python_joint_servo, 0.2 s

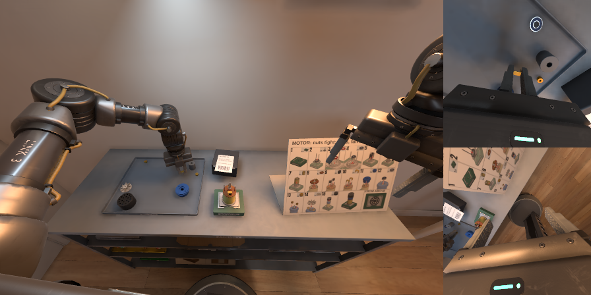R joints 149 41 -113 133 -74 44 -141, 360 -267 340, 0 0 -100, -64 -77 0, 110. L joints 101 27 -121 94 -63 8 1, 550 241 39, 0 1 -100, 42 -91 -1, 16. Torso joints 688. Base. Camera 133 9 590, 73 8 -67, 11 -99 0
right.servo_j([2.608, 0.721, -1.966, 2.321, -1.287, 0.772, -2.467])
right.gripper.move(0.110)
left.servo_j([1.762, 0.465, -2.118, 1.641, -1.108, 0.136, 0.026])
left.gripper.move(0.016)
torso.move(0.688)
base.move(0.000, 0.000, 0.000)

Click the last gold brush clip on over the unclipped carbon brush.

right.servo_j([2.609, 0.722, -1.966, 2.321, -1.287, 0.772, -2.468])
left.servo_j([1.811, 0.394, -2.076, 1.705, -1.171, 0.167, 0.092])
left.gripper.move(0.000)
